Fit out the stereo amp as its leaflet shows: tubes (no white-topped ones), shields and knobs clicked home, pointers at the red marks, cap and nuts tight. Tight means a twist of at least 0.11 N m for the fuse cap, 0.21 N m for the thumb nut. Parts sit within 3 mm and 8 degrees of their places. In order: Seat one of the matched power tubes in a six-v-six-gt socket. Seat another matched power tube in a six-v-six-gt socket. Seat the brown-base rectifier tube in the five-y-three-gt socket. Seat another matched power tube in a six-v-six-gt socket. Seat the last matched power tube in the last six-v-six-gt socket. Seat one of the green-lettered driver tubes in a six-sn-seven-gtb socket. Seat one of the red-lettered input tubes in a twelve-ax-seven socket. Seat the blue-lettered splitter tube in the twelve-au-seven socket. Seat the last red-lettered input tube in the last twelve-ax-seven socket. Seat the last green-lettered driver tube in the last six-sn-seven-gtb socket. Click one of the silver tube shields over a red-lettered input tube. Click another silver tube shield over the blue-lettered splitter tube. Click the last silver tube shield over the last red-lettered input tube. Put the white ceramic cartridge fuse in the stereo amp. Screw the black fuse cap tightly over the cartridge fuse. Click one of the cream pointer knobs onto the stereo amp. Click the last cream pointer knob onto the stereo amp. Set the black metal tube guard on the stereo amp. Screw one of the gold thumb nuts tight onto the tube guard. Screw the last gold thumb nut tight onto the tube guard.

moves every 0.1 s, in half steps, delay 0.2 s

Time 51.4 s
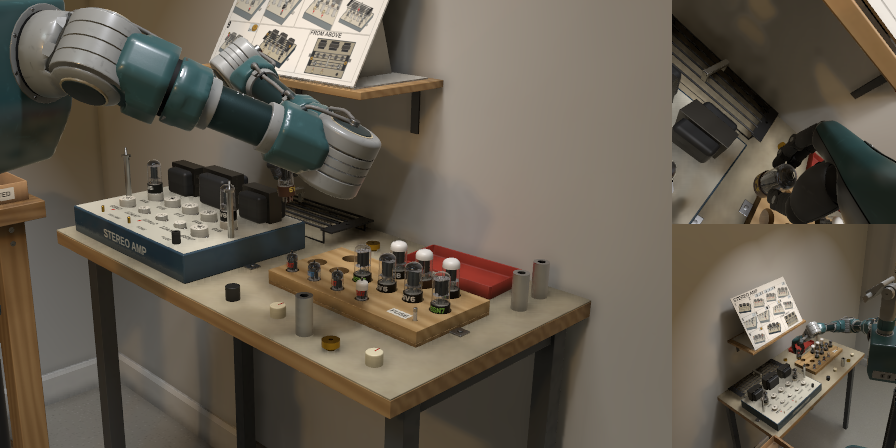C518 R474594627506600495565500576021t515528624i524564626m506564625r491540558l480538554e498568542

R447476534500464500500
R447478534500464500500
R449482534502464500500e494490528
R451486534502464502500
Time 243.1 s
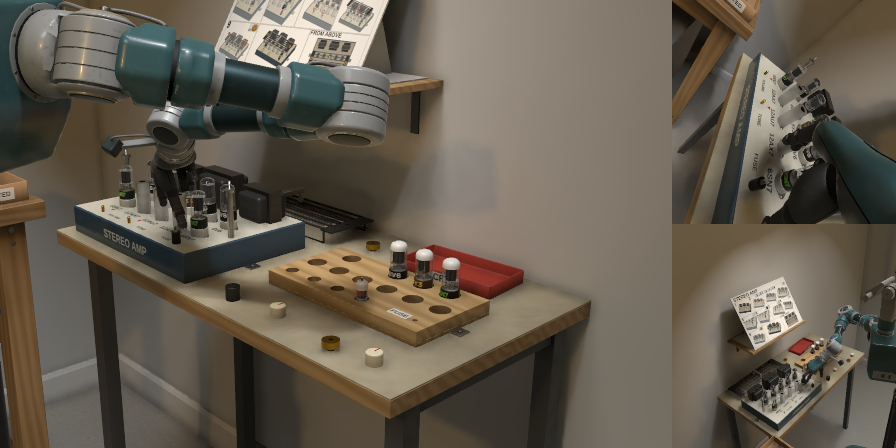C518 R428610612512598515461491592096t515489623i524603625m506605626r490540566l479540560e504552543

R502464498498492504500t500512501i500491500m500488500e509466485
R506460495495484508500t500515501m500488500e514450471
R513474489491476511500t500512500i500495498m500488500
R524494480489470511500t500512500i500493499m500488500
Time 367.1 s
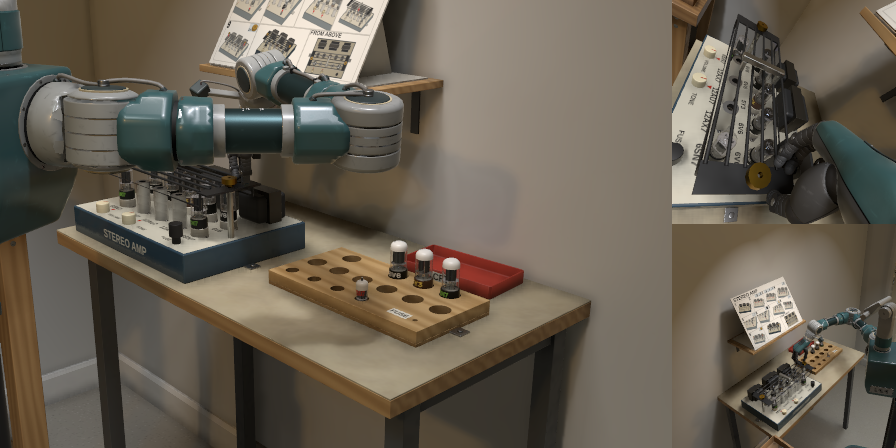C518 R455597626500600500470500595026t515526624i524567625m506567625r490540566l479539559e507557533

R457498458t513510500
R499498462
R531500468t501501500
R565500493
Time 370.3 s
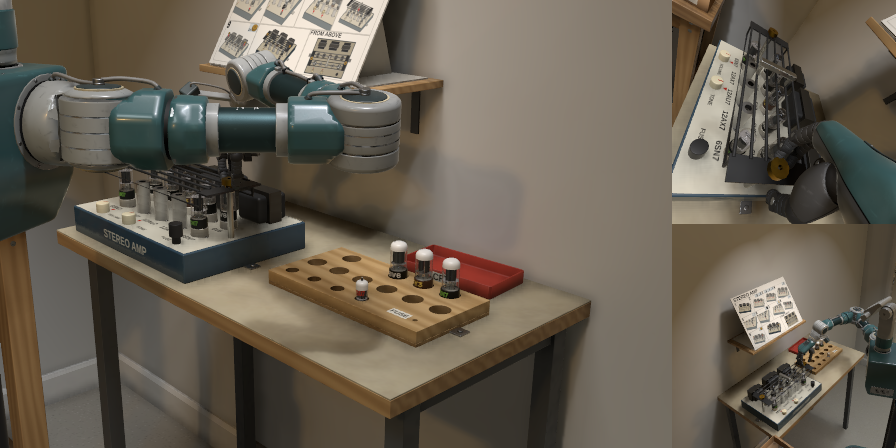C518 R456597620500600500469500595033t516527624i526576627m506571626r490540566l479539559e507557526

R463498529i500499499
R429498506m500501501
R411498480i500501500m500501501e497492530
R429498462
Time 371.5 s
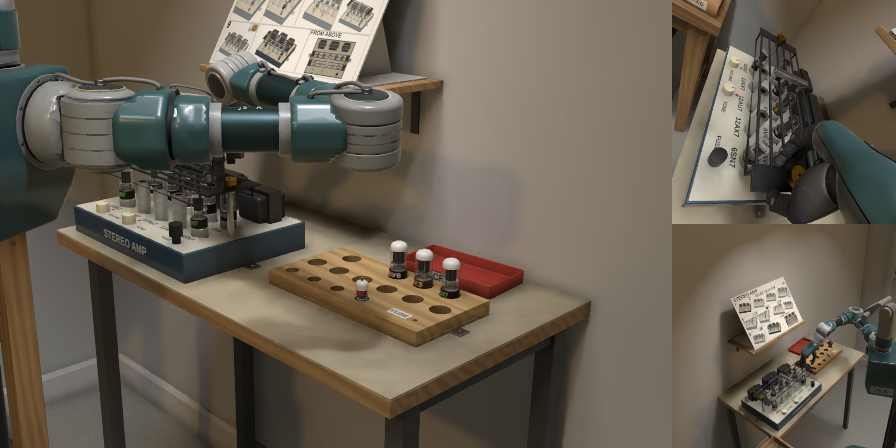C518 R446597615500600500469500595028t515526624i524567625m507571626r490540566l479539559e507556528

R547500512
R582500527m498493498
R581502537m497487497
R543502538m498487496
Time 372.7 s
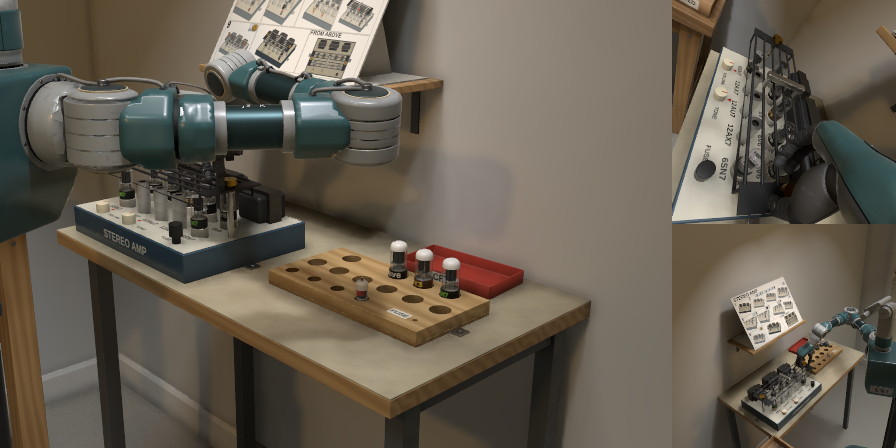C518 R444597621500600500469500595029t514524625i524567625m506567625r490540566l479539559e507556536

R563500493t499500500
R587500519m500498500
R577502537m498489498
R543502538i497491499m499489498
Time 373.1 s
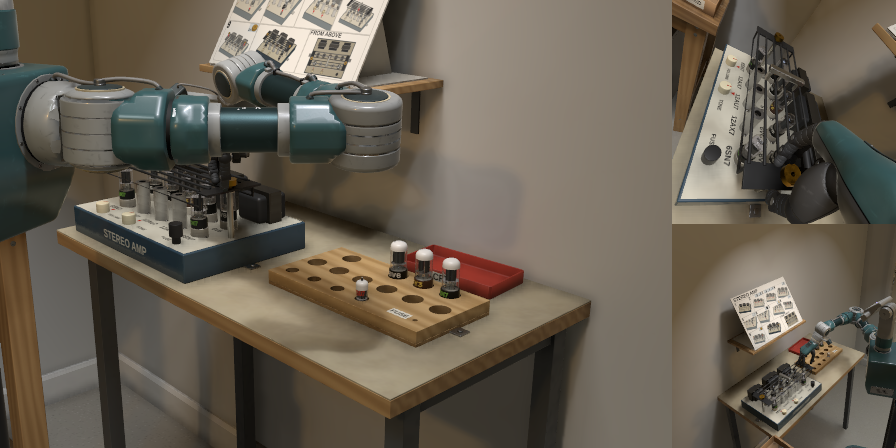C518 R451597618499600500468499595034t516526624i525570626m508579627r490540566l479539559e507556528

R495498536i498493499m500498499
R463498529i500499500m500501500
R429498506e497492540
R411498480
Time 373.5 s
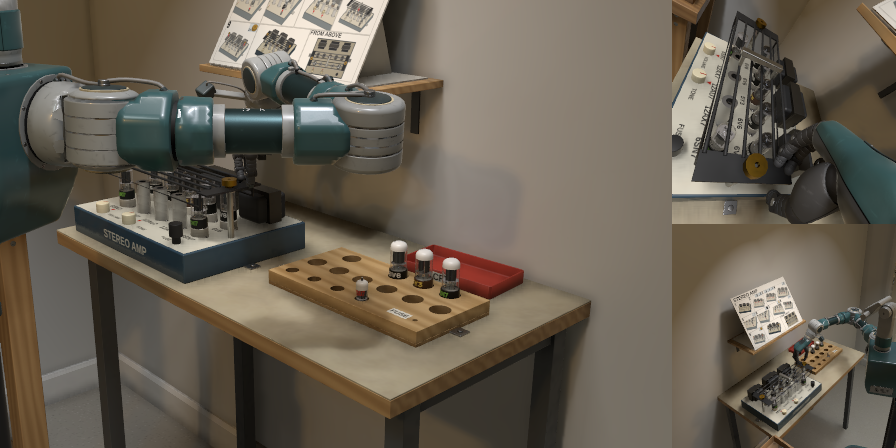C518 R458598625499600500469500595025t515526624i523566625m506566625r490540566l479539559e507557530

R429498462
R458498456t512510500
R499500462
R529500468t501501500
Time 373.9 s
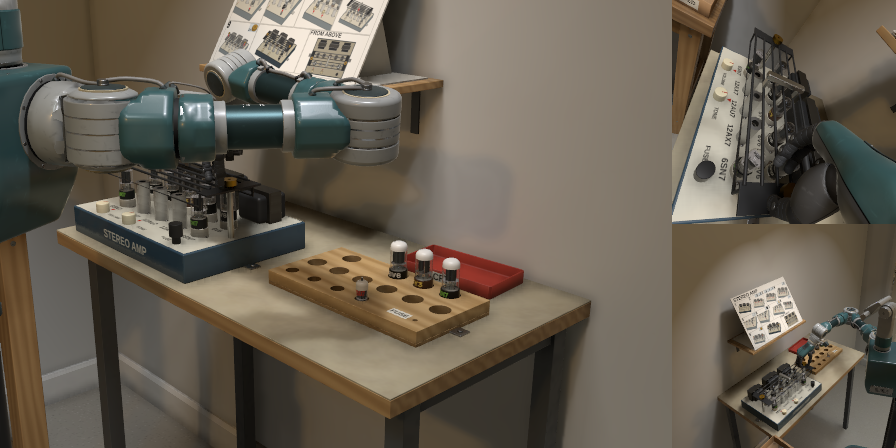C518 R444597621500600500469500595029t514524625i524567626m506567625r490540566l479539559e507556536

R563500493t499500500
R587500519
R577502537m498489498
R545502538m499488497
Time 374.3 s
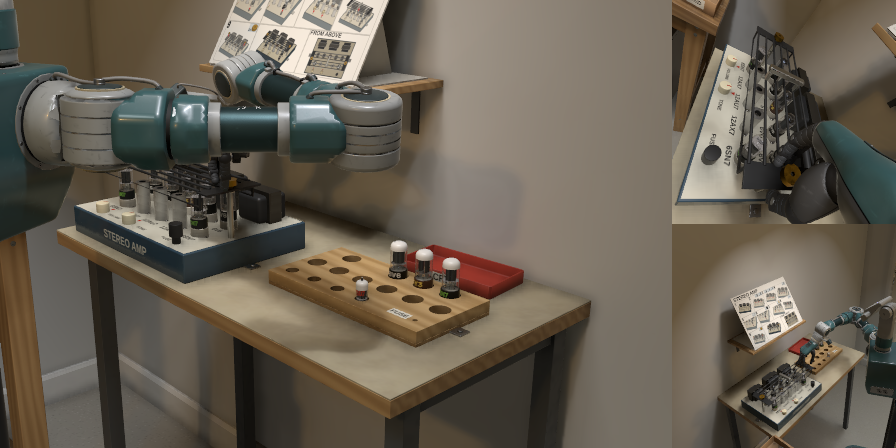C518 R449597617499600500468499595031t516526624i524567626m509577627r490540566l479539559e508556528

R497500536502500494500i498493498m500498499
R463498529503500490500i499499499m500501500
R439498507503500488500e496490542
R435498484503500488500i500501501
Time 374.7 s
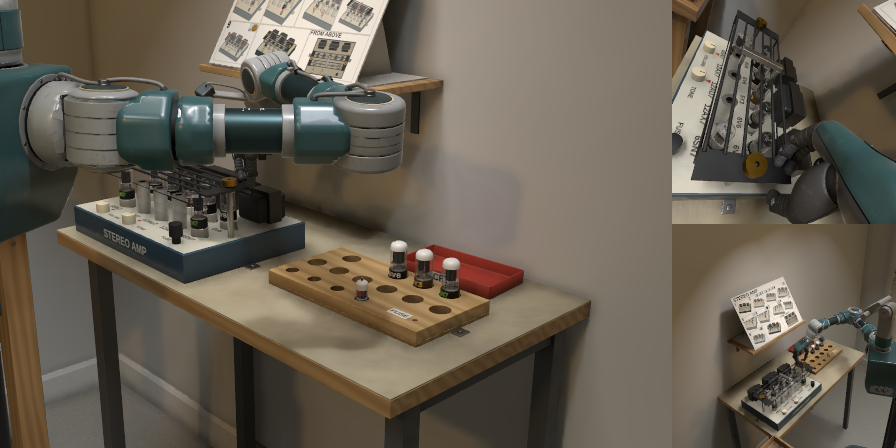C518 R458598625502600501469500595025t515526624i524566625m506566625r490540566l479539559e507557530

R466498473505500490500t502500500
R493500467503500492500t511502500
R502500478t514504500
Rt506503500
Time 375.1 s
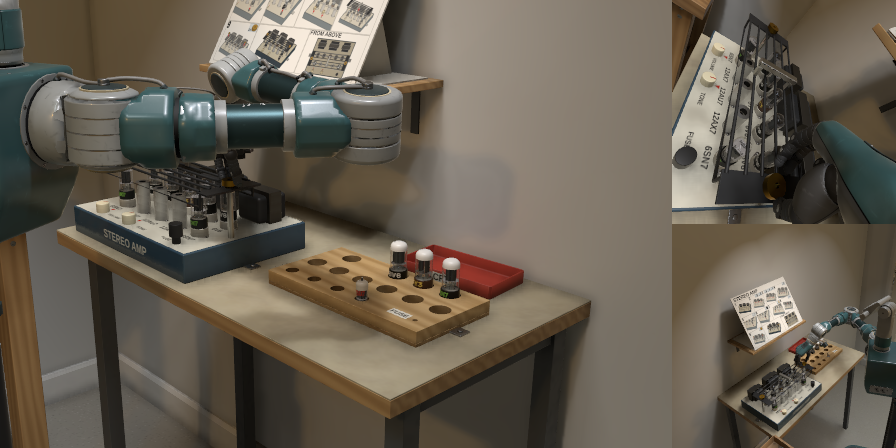C518 R451598623509599503469500595030t510523624i523568626m506567625r490540566l479539559e507555535

Rt500501500
R500500500500500498500t497500500
Rt497499500
hold
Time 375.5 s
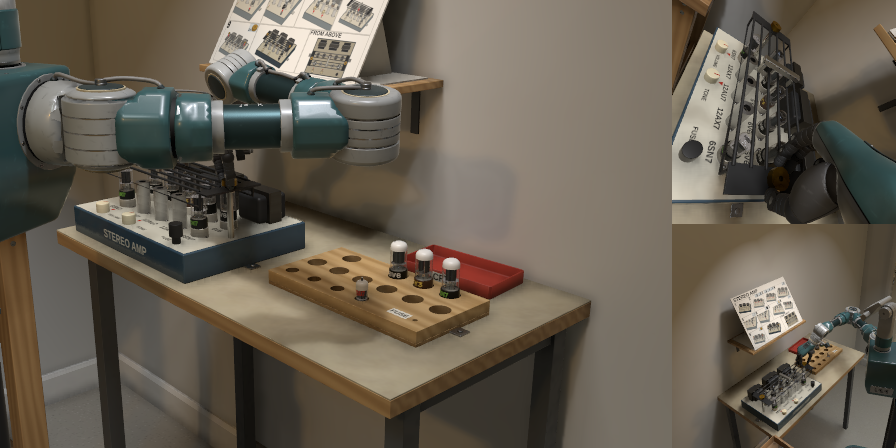C518 R451598621511599504469500595026t517527624i523567626m506567625r490540566l479539559e507555533

Rt499502500i500496500m500497500
Rt500504500i500494500m500495500
R496500498t500504500i500494500m500495500
R496500498t500501500i500497499m500499500
R496500498t501515496i499491497m500494497r500500499l500500499
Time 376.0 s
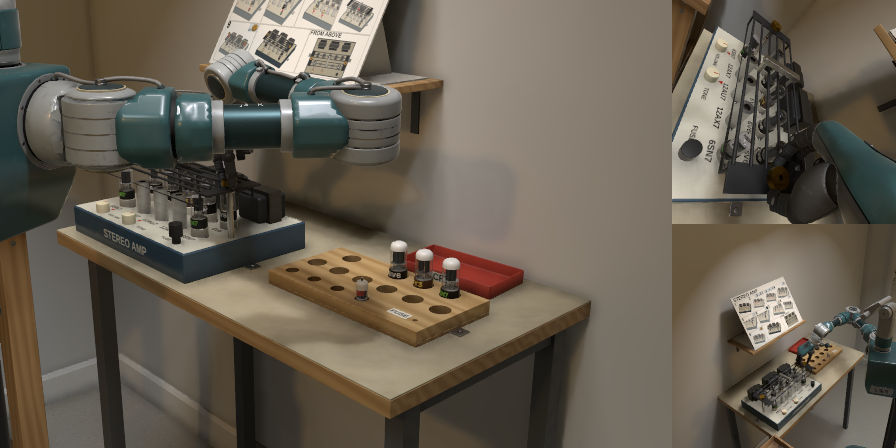C518 R451598621512599504469500595023t515527624i524565626m506565625r490540566l479539559e507555533

Rt503530488i498484494m499487493r500500497l500500497
R496500498500502500500t505538482i497479492m499482491l501500497
R496498500500510500500r500500497
R496498500500520500500t506534484m499483492r500500497l501501498
R494498499500526500500t507535484m499482492l501501498
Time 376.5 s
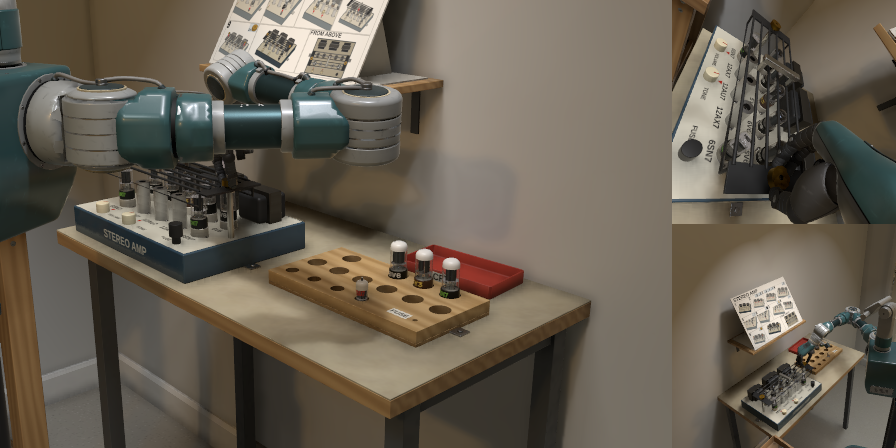C518 R451598621512599504471500596018t513531624i525563626m506564625r490540563l479539557e507555533

R494498499500526500500t510536483i495479492m499481492r500500497l500500498
R496498500500526500500m498481491l500500498
R496498500498526500500t513537482r499501497l500500498
R496498500498526500500
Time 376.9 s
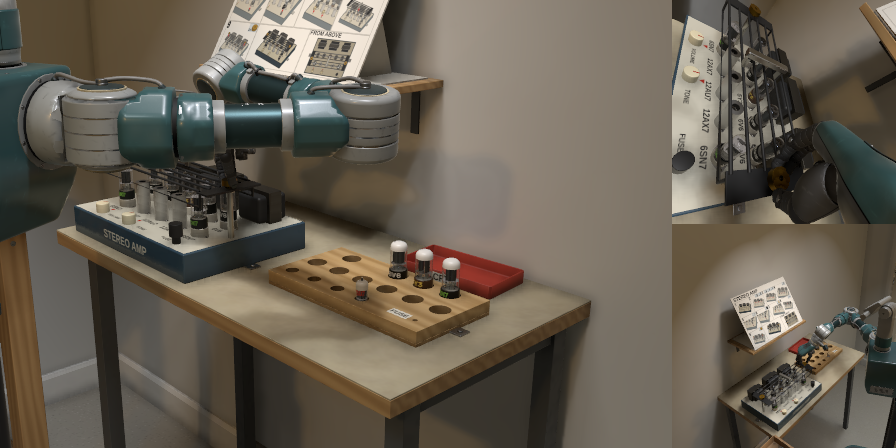C518 R451598621512599502488499599017t509531623i526562625m508564625r491540560l479540554e507555536

R496498500500524500500t514537482i495479491m501484492l500501498
R494498499500516498500
R494498499i493478490m502486493r500501499l500501499
hold
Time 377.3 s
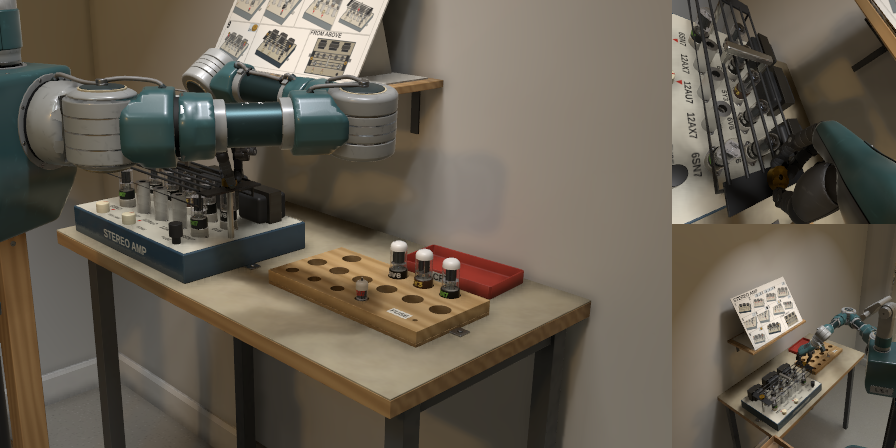C518 R452598621511599500506500600015t510532623i527562625m504560624r490541557l479541552e506556540

Rt516537482i494478491r500501499
Rt513529489i498483494m501488494
Rt505511497i500493498m500496498
Rt499500500i500499500m499501500r500499500
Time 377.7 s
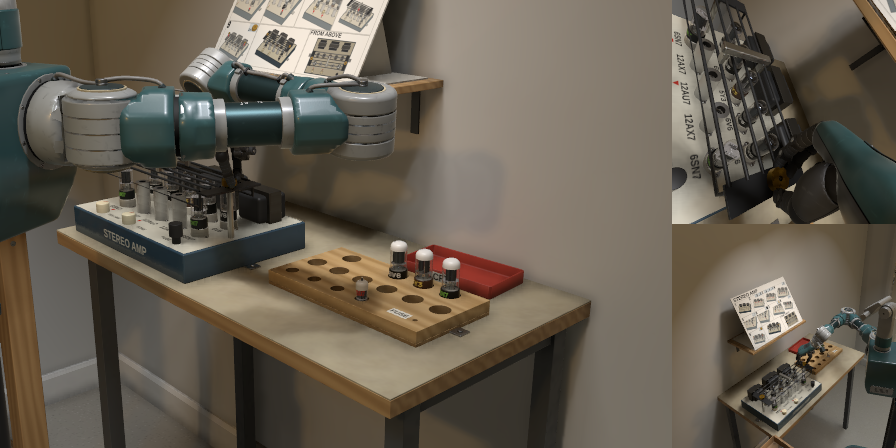C518 R451598621512599500507499600016t509531623i523563625m505561624r490542556l478541551e506555541

Rt499499499i499501500m499502500
Rt500499499i500502500m500502500
Rt500499500i500502500m500502500
Rt501495500i500506500m501506500r500500502l500499501
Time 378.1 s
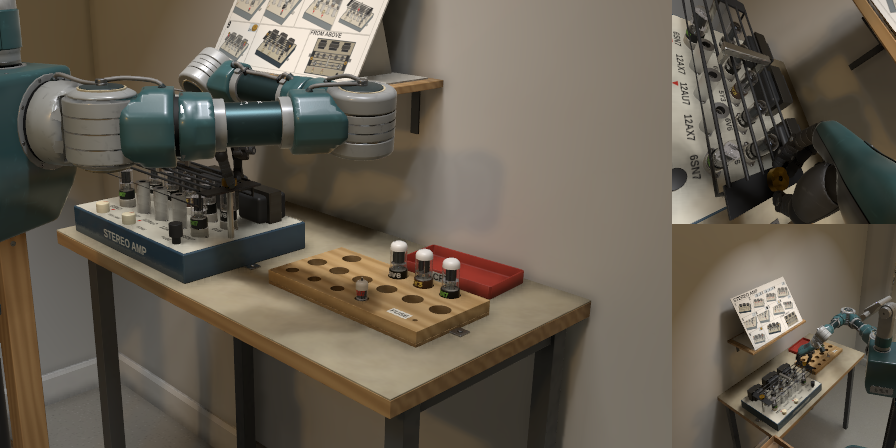C518 R451598621512599500507499600020t508529624i525564625m504563625r490541557l478541551e506555541

Rt504493501i499509500m501509500r500500504
Rt505495501i499509500m502508500r500499503l501498505
Rt505499500i499508500m502502500r500499506l501499504
Rt503500500m501498500
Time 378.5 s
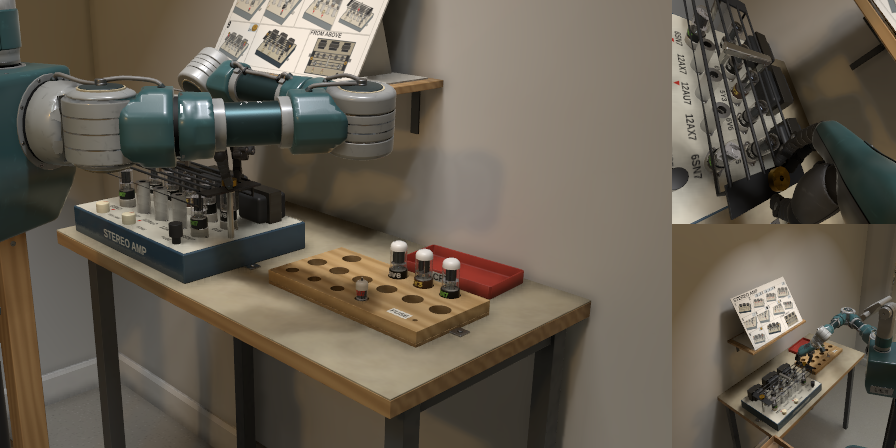C518 R451598621512599499507500600033t511523624i524569625m505571625r490541559l478540552e506555541

Rt502501500i500504501r500500504l500500502
R498500500500498500500
R498498500500486500500i500496500r500500502l500500502
R498498498500474500500
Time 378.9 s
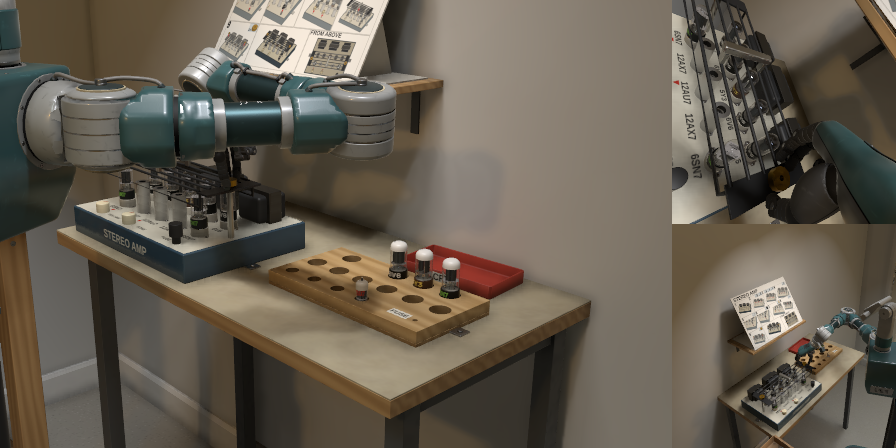C518 R451598621512599499507500600036t515523624i523576625m506571625r490540565l479539557e506555541

R498498498500466500500i501495500l500500502
R496498496500464500500i501495500e505496468
R496500496500466500500i501494499
R498500498502468500500i500498500
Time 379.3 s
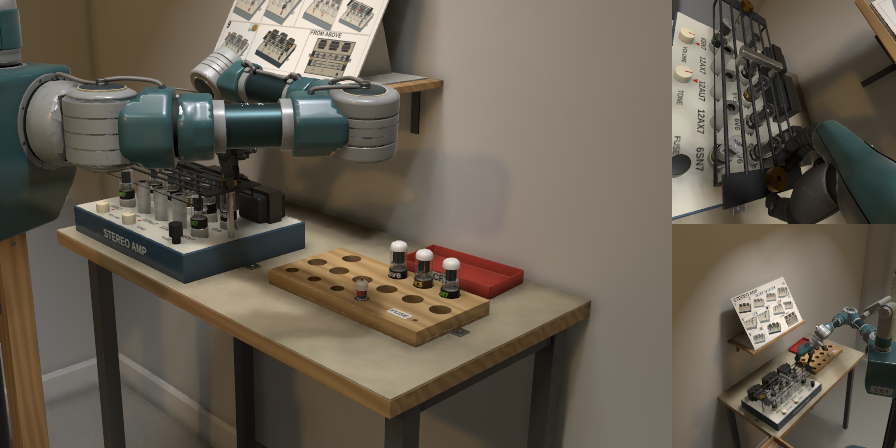C518 R451597621512599501487500599034t515523624i524573626m506571625r490540566l478539559e507556537

R498500500500480500500i499500500
Ri500501500
Ri500501500
hold
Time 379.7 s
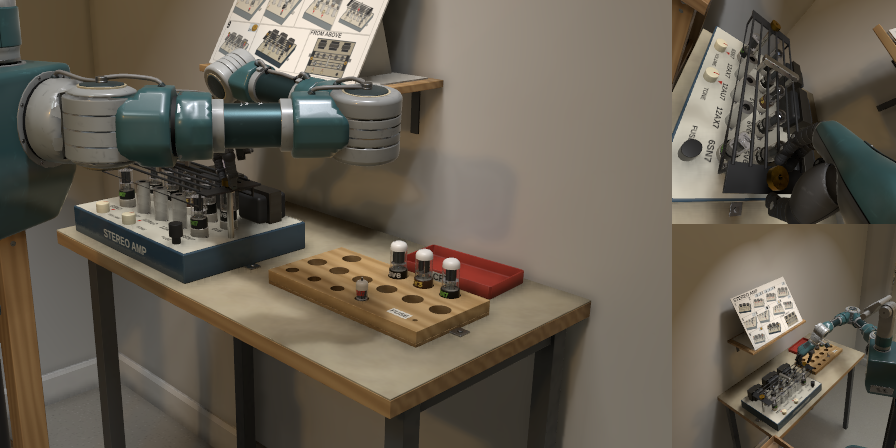C518 R451597621512599504469500595033t515523624i523570625m506571625r490540566l478539559e507555533

hold
hold
R500500500497500510500
R502500498494500518500t501509498i499495499m500496499r500500499l501500499
R505498486497500516500t500501500i500498500m500499500r500501500l501500500
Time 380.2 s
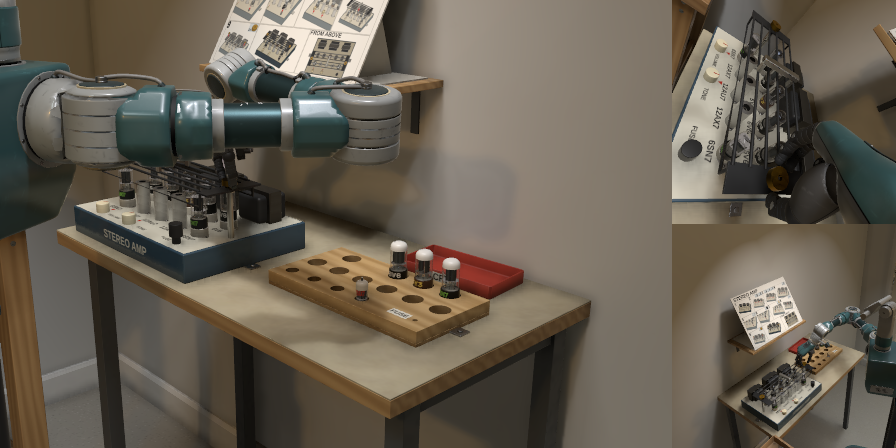C518 R451597621511599503469500595033t515523624i524571625m506571625r490540566l478539559e507555533

R510498475497500512500t500505500i500497500m500498500
R527498484t501517495i499490497m500492497r500500498l500500498
R542500500t503531488i498479494m500482493r500500497
R539502517r500500497l501500497
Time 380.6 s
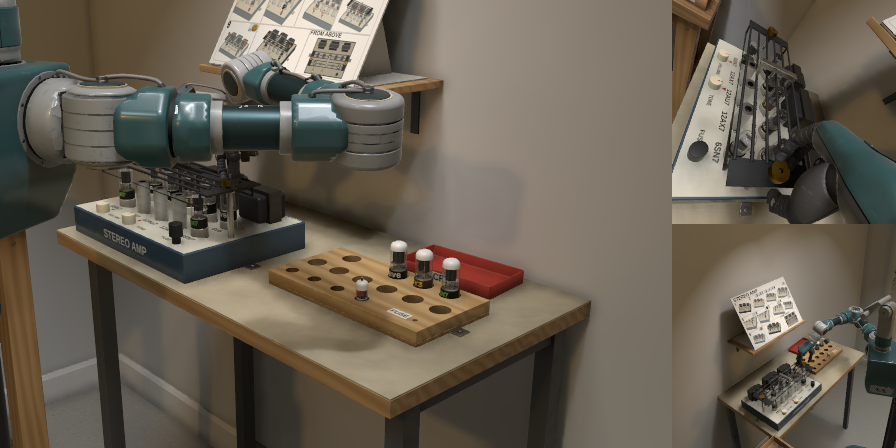C518 R453597619500600500469500595031t515528624i525575626m506572626r490541566l479539559e508556528

R524502528t501510497i496477495m500493499r500500497l501501498
R491500533t497473510i500505502m500511505r500500502l500500502
R465498531m500512505r500500502l500499504
R431500508i501508502l500499503e499496538
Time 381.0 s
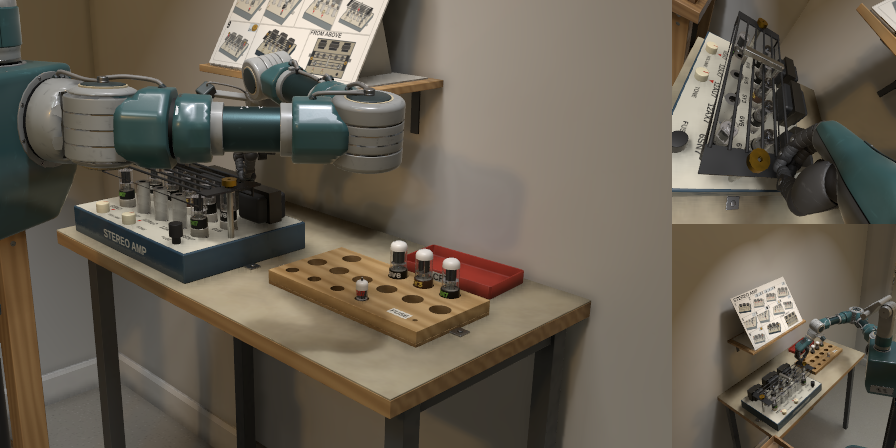C518 R460597623500600500470500595000t517552616i523559623m506556621r490540562l479540556e508556527

R411500480r500500502e498490528
R427498460e501496506
R452496454t516506501
R495498461t509506500
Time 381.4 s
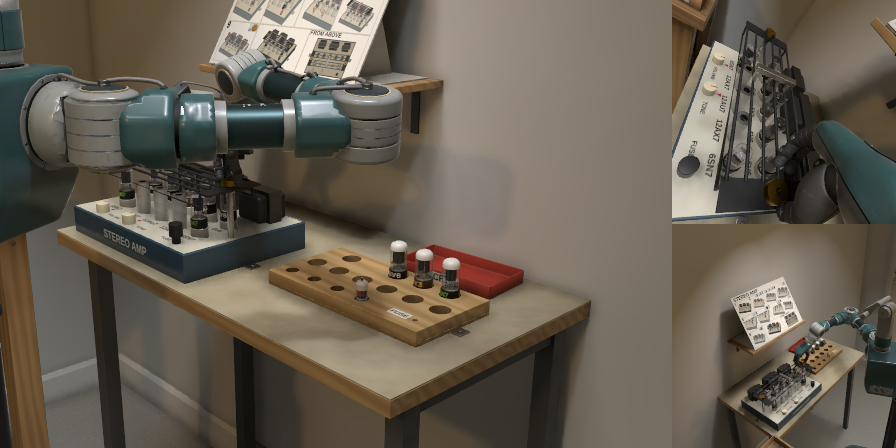C518 R448598623500600500470500595035t502518624i523567625m506567625r490540566l479539559e507555536

R531500470t502502500
R567502494
R585500519t498500500
R581502539m498491498
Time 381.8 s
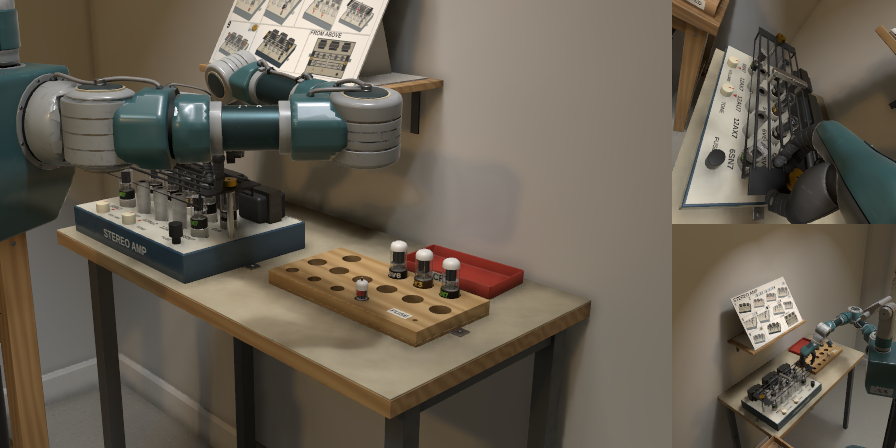C518 R447597616499600500469500595028t516526624i524567625m507571626r490540566l479539559e507556530

R547504540m498487497
R497500534502502496500i499494499m499497500
R463496529503500490500i500499500m499501500
R439498507503500488500
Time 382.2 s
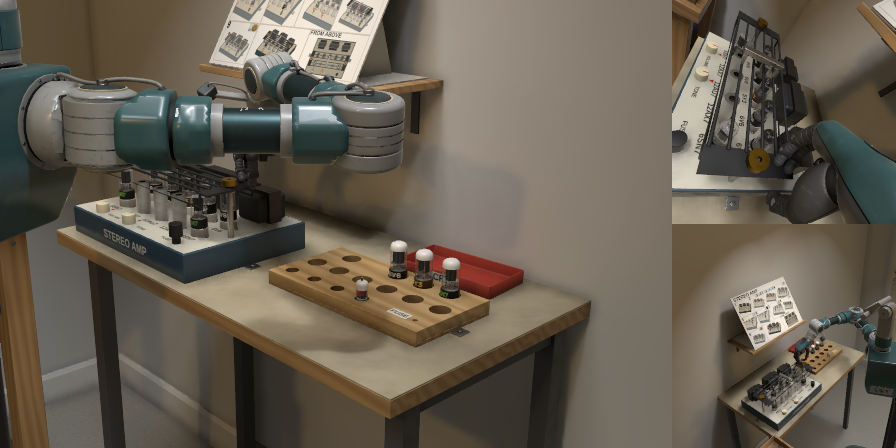C518 R460598624499600500469500595026t515526624i524568625m506566625r490540566l479539559e508556528

R435500484503500488500e498492528
R464500471505500488500e500492498
R495502469503500490500t509505500e502496478
R506500482t511507500
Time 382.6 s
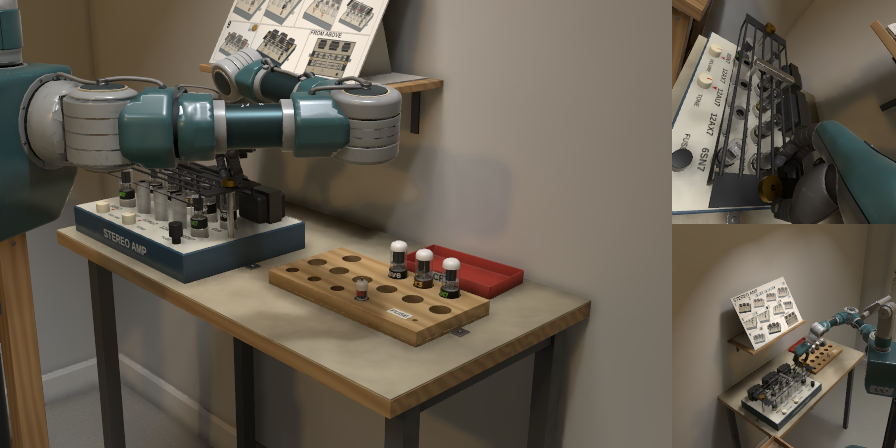C518 R451597625507600502470500595031t507522624i523568626m506568625r490540566l479539559e507556536

R504500494t504503500
Rt500500499
Rt498499500
hold
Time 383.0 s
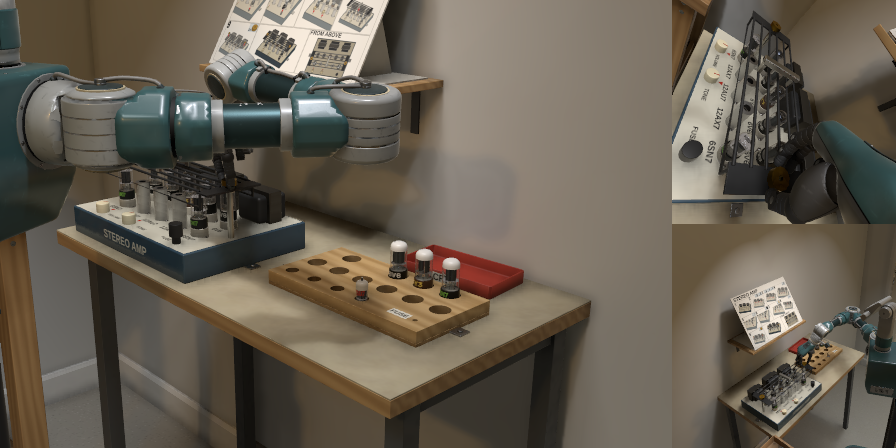C518 R451598621511599504469500595026t517527625i524568626m506568625r490540566l479539559e507555533

hold
Rt500505500i500494500m501496500
R496498498500500498500
Rt500505500i500499500m500496500
R496500498t500506498i499494498m500498499
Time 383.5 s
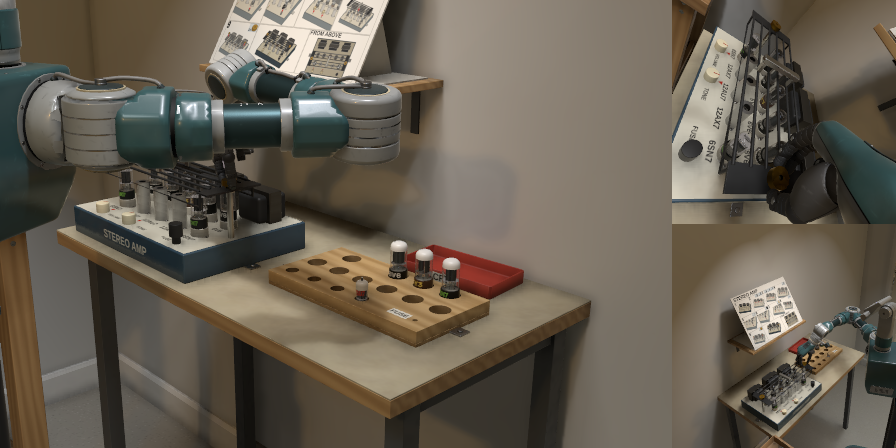C518 R451598621511599504470500595023t515528625i524566626m506566625r490540566l479539559e507555533

Rt502522493i498486496m499491496r500500497l500501498
Rt504534485i497479493m499484493l500500497
R496498500500510500500t505538481i496477491m499482491r500500497l501500497
R496498500500520500500t505538481i496477491m499482492r500500497l501501498
R496498500500524500500r500500497l501501498
R496498502500526500500m500483492r500500497l500500498
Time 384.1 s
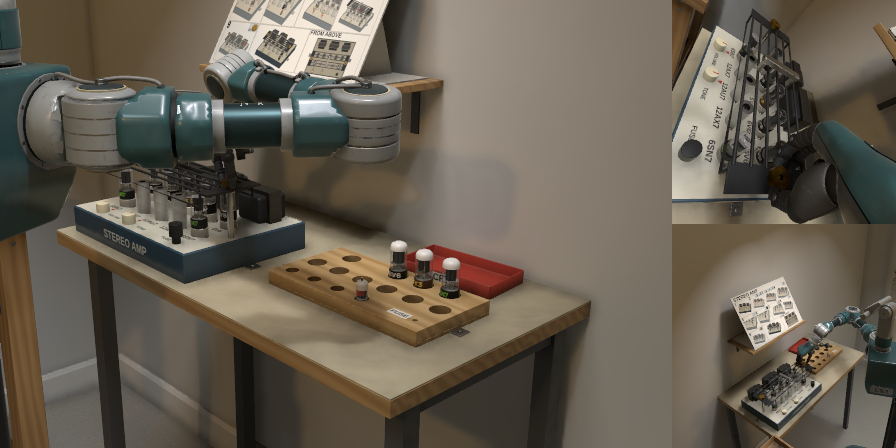C518 R451598621512599503472500596018t514531624i524565626m506563624r490540563l479539557e507555534

R496498502500526498500t507531486i496480493m501487494r500500497l500500498
R496498500500526498500t507527489i496483494m501489495l500500498
R496498500500526500500t508528489r499501497l500501498
R498498500500524500500t510532486i496483493m499486494l500501498
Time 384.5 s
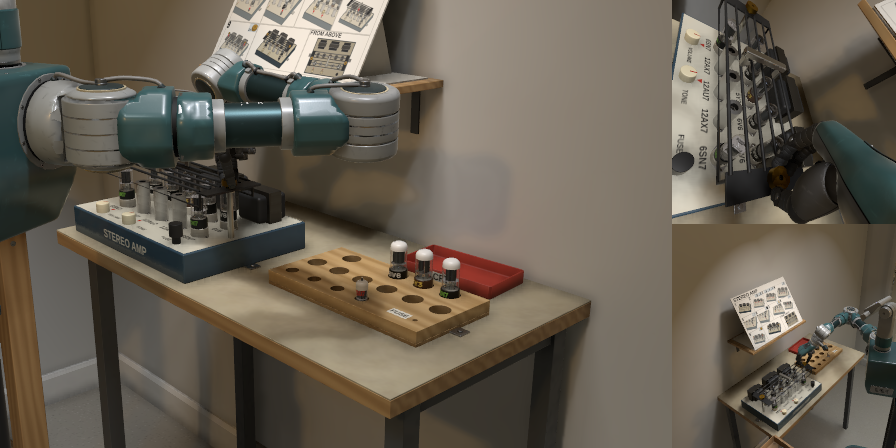C518 R451598621512599501491500600017t512531624i525563626m506563624r491540560l479540554e507555537

R498498500500516498500t512535484i496481493m499484493
Rt513538481i495480492m499482492r500501499l500501499
Rt514538481i495480492
Rr500502499
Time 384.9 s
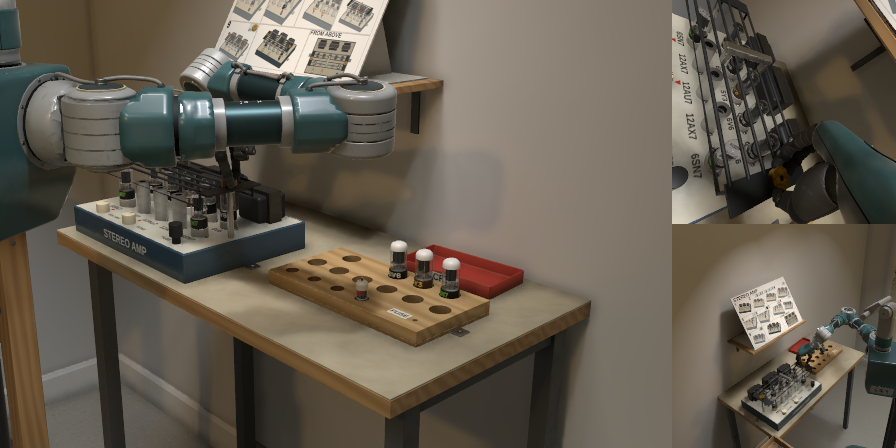C518 R451598621512599500507499600017t510531624i526562625m506564625r490541557l479541552e506555541

R498498500500502500500t515538481
R498498500500512500500
R496498500498522500500t516539480i495479491
R496498500498518500500
hold
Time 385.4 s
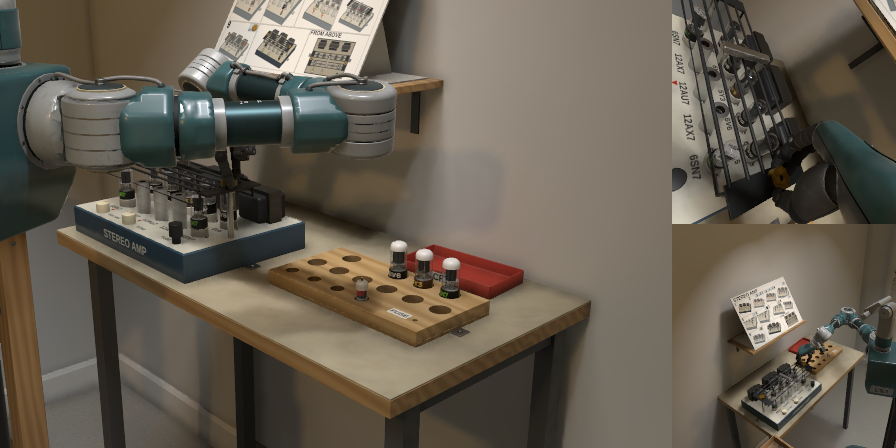C518 R451598621512599500510499600016t510532624i526562625m506563625r490543556l478542551e506555542

Rt518539480m499481491
hold
Rt519539479
hold
Rt511521493i496490497m498490496
Rt499500500i499500500m500499500
Rt500499500i500501500m500501500
Rt501499500i500502500m501501500
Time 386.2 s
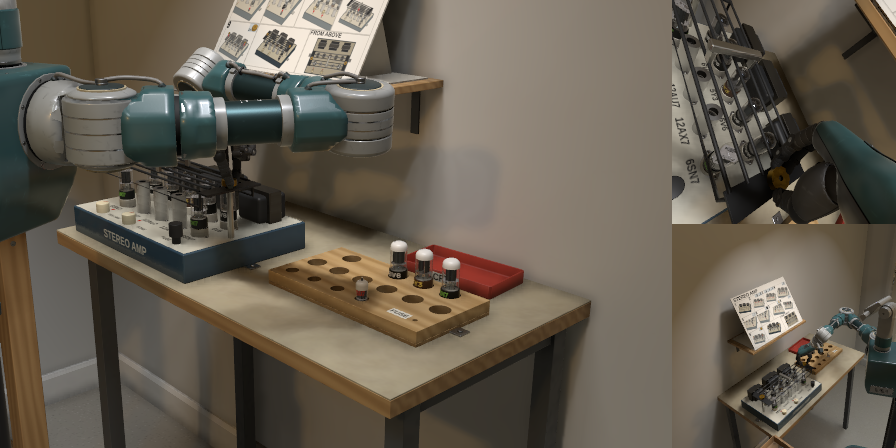C518 R451598621512599498517500599016t509531624i526561625m508564625r490543556l478542551e505555544

Rt502499500i500502500m500501500
Rt501498500i500503500m500502500
Rt504491500i500509500m499508499r500500503l500499503
Rt505486500i501516500m499515499r500499504
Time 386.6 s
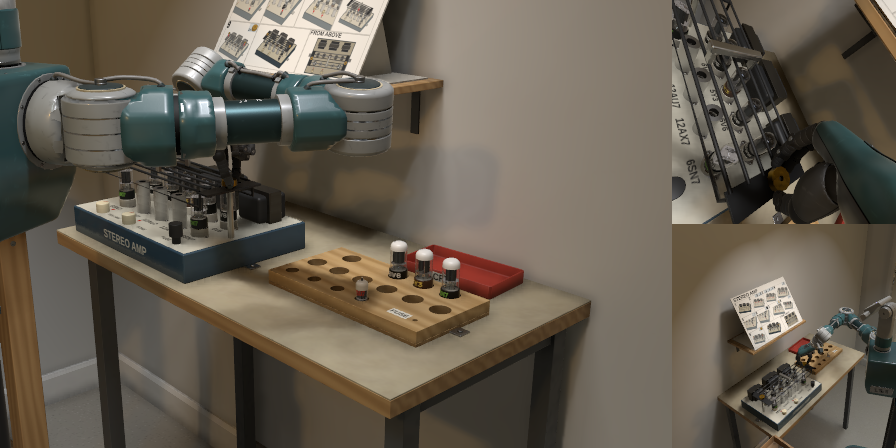C518 R451598621512599498517500598022t508529624i526563625m508567625r490543556l478542551e505555544

R498500500t505487500i498520500m499512500r500498507l501498506
Rt503493500i497518499m499505500
Ri497505500m499500501r500501503l500500503
Ri499496501r500500502l500500502
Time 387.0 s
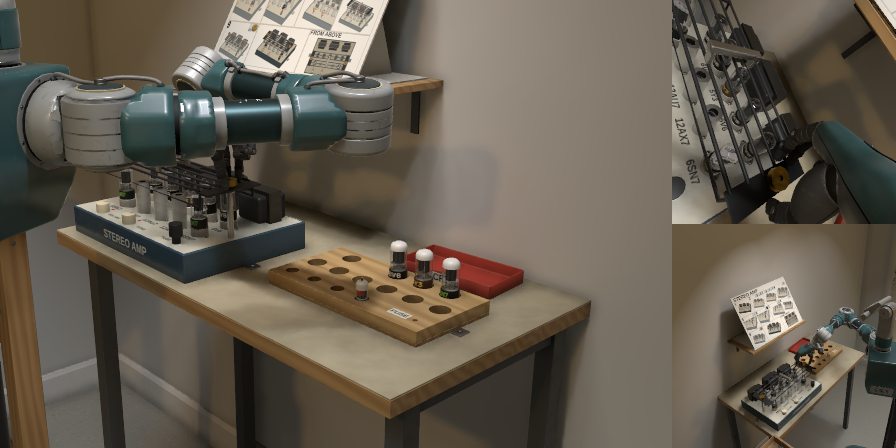C518 R451597621512599498518500598048t513516624i526578625m507580625r490541561l478540555e505555544

Ri500494501
hold
Ri500498500r500499501l500500501
hold
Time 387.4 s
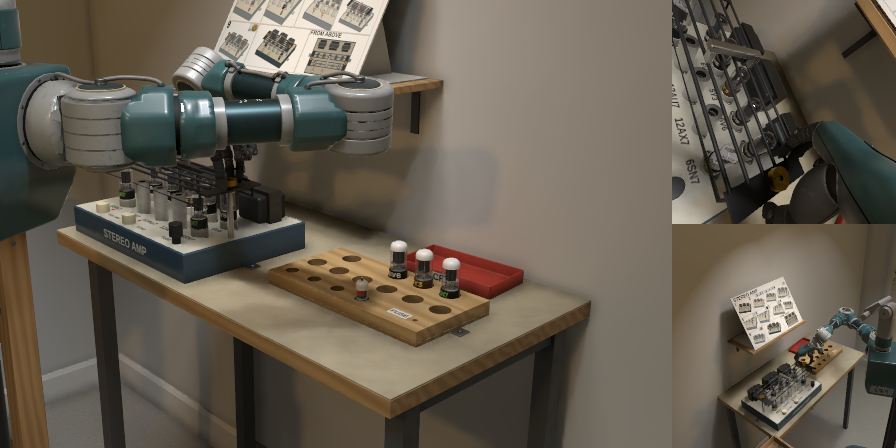C518 R451598621512599498518500598052t515514624i523581625m506580626r490541565l479539559e505555544

R498488500r500500501
R498468498e498480498
R503450486e504470480
R513440465502500502500
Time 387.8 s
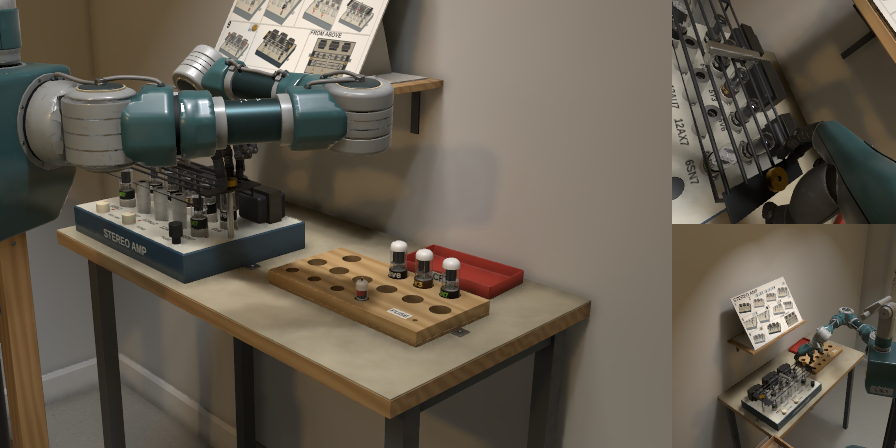C518 R451596621512599498518500598052t515513624i523579625m506580626r490540566l478539560e505555544

R525438446502500504500
R532444432500500504500
R534450429500500504500
R534454429500500504500
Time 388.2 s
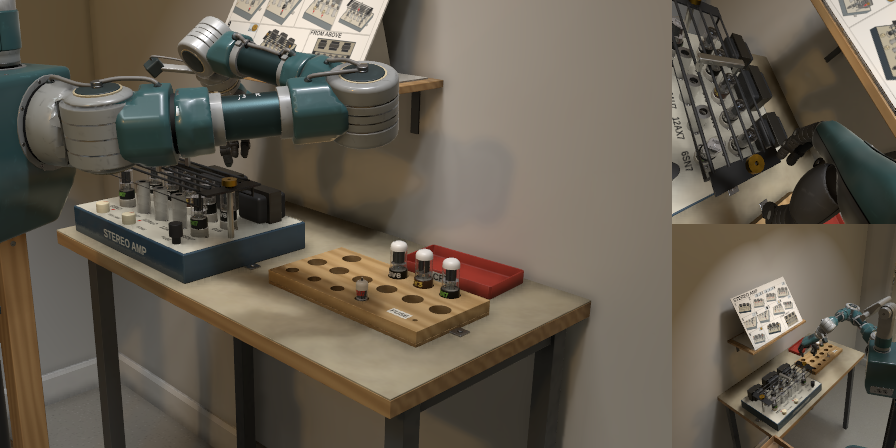C518 R455584613510599499518499598051t515514624i523579625m506580626r490540566l478539560e507549535

R529460436500500504500
R522468450500500504500
R513478467
hold
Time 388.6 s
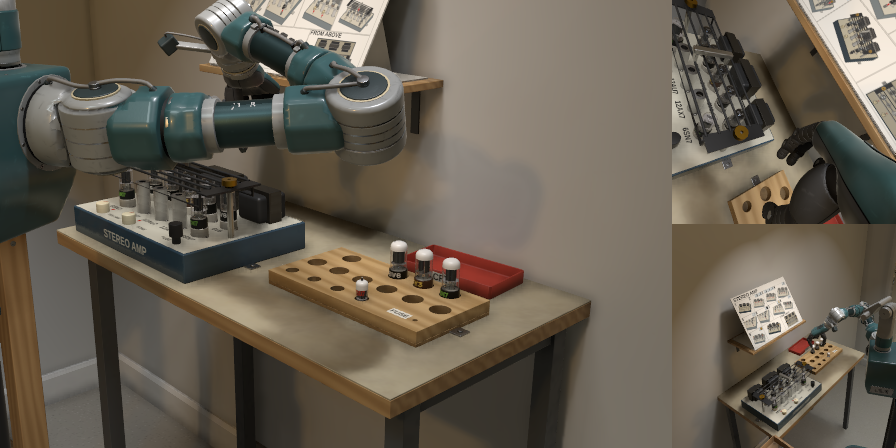C518 R463575599507600499518500598051t515514624i523579625m506580626r490540566l478539560e507549515

R498498498
hold
hold
hold
